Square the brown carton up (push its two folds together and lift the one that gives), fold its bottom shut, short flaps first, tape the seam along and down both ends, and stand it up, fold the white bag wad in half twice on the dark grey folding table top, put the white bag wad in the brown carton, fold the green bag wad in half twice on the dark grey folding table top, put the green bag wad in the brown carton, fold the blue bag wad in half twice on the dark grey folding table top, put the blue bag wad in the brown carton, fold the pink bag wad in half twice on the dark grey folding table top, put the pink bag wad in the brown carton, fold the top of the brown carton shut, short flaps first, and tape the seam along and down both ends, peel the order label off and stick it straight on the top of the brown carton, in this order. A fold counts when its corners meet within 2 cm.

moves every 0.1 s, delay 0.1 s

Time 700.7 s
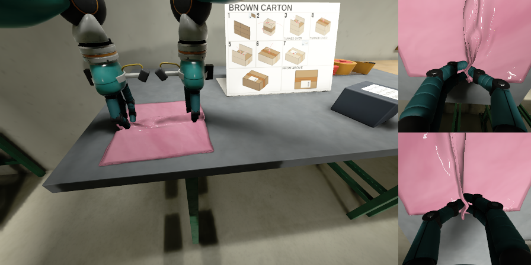C541 R496557333500600500487500599000t500492645i512504646m488505646e557469299 L453555328500600501513501401000t500513645i512498645m488500646e404492272 E493540

hold
Lt500475486
hold
hold
R502501499 L497500499
R502498499 L497497499i500516491
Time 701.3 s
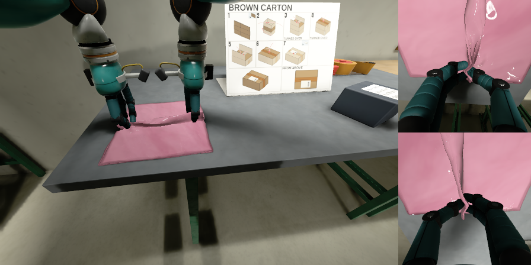C541 R496557333500600500487500599000t500492645i512504646m488505646e557469299 L453556328500600501513501401000t500512645i512498645m488500646e403492272 E493540

R502498500 L498497500t500484491i500507495m500509494
Lt500501498i500490500m500489499
Lt500514500i500479501m500482500
Lt500517502i500477502m500478501
Lm500480502
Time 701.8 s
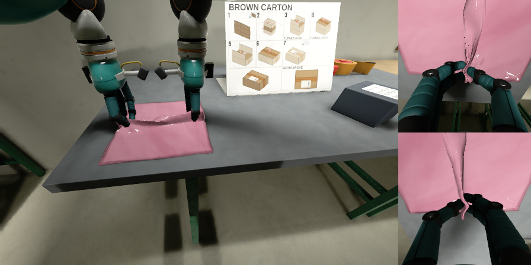C541 R496556333500600500487500599000t500492645i512504646m488504646e557468299 L453554328500600501513501401006t500515644i512490645m488492645e403491272 E493540

R500500500 Lt500506501i500492501m500489501
Lt500501500
Lm500499500
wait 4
R500500500
R500498500
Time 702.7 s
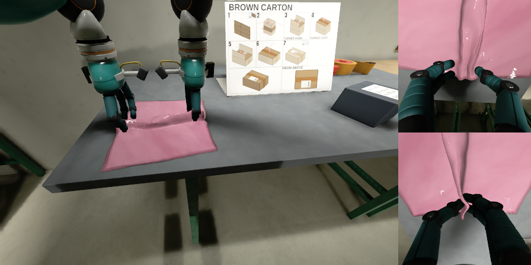C541 R496556333500600500487500599000t500492645i512504646m488504646e557468299 L453554328500600501513501401036t500528646i512474647m488474647e403491272 E493540

R500497500
R500497499
R500498499
R500497500
R500497500
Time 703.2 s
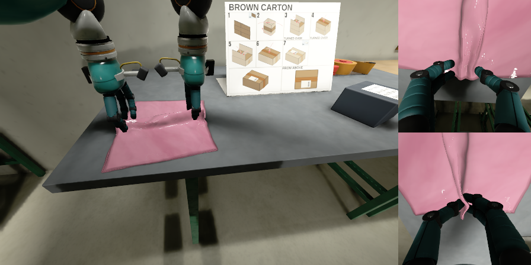C541 R496555333500600500487500599000t500492645i512504646m488504646e558468299 L453554328500600501513501401036t500528646i512474647m488474647e403491272 E493540

R500497500
hold
hold
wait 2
R500497500 L500500500t500502500i500498500m500498500
R500493500 L500499500t500507500i500493500m500493500
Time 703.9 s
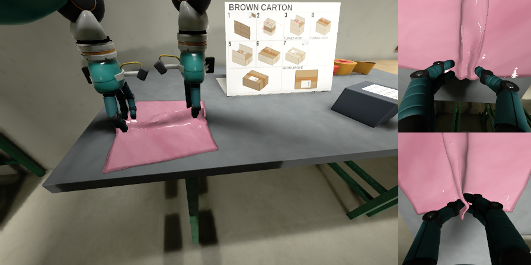C541 R496553333500600500487500599000t500492645i512504646m488504646e558467299 L453555328500600501513501401036t500528646i512474647m488474647e403491272 E493540

R500490500 L500498500
R500491500 L500498500
R500491500 L500498500
R500491500
R500491500 L500499500
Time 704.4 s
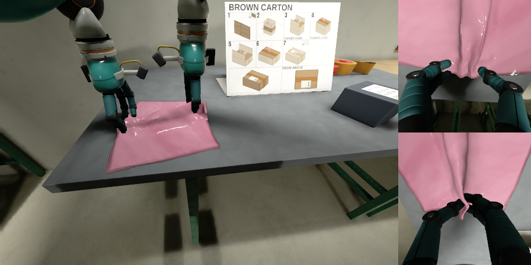C541 R496549333500600500487500599000t500492645i512504646m488504646e559464299 L453554328500600501513501401049t500534646i512467647m488467647e403491272 E493540

R500492500 L500499500
R500495500
R500498500
L500500500
hold
Lt500496500i500505500m500504500
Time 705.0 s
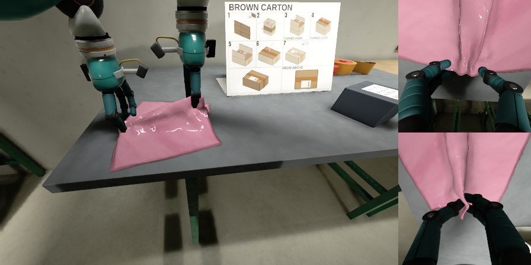C541 R496545333500600500487500599000t500492645i512504646m488504646e559462299 L453553328500600501513501401050t500534646i512467647m488467647e403491272 E493540

L501499500t500488500i500513500m500512500
Lt500488500m500512500
L501499499t500488500i500511500m500512500
L501499499500501500500t500493498i500506498m500506498
L501499499t500497500i500504500m500503500
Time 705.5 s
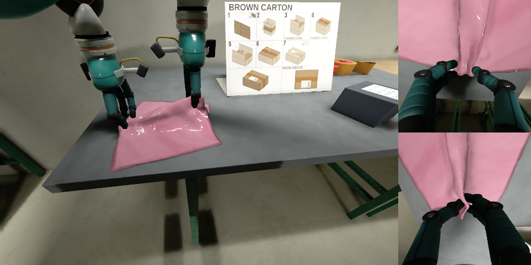C541 R496545333500600500487500599000t500492645i512504646m488504646e559462299 L453553328500600501513501401023t500521646i512480647m488480647e403491272 E493540

L501499499t500494498i500506499m500505499
L501499499t500486495i500511497m500511497
L501498500t500498500i500502500m500501500
L501498500t500505502i500496501
Lt500508503i500494502m500495502
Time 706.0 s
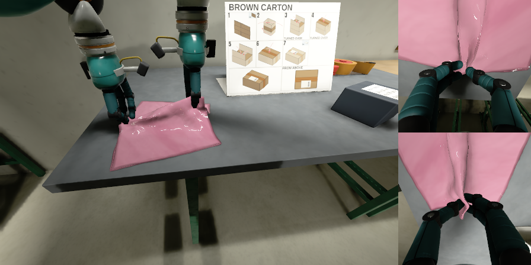C541 R496545333500600500487500599000t500492645i512504646m488505646e559462299 L454552327500600501512501401007t500512643i512488645m488487645e403490272 E493540

L501499499
hold
L500499500501501500500
hold
L500500499500500500500
